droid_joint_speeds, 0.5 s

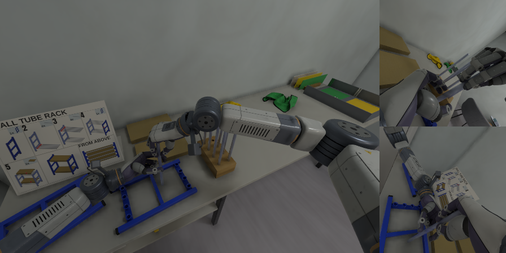R joints 79 26 -81 107 83 -47 -5, 463 99 226, 8 21 -97, 9 97 22, 2, tips 15 39 124, 24 56 126, 7 58 125, -10 43 56, -22 42 51. L joints 6 49 -31 109 139 -25 -5, 465 103 158, -11 -99 -3, -99 11 2, 30, tips 16 -24 124, 24 -70 126, 6 -70 125, -10 -40 65, -21 -39 59. Torso joints 663. Base. Camera 134 0 632, 75 0 -66, 0 -100 0

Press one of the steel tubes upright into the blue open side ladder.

[0.00, 0.00, 0.00, 0.00, 0.00, 0.00, 0.00, 1.00, 0.000, 0.000, 0.000, 0.000, 0.000, 0.000, 0.000, 0.000, 0.000, 0.000, 0.000, 0.000, 0.000, 0.000, 0.000, -0.10, 0.12, 0.19, -0.04, 0.07, -0.18, -0.04, 0.68, 0.000, 0.000, 0.000, 0.000, 0.000, 0.000, 0.000, 0.000, 0.000, 0.000, 0.000, 0.000, -0.001, -0.001, 0.003, 0.000, 0.000, 0.000, 0.000]
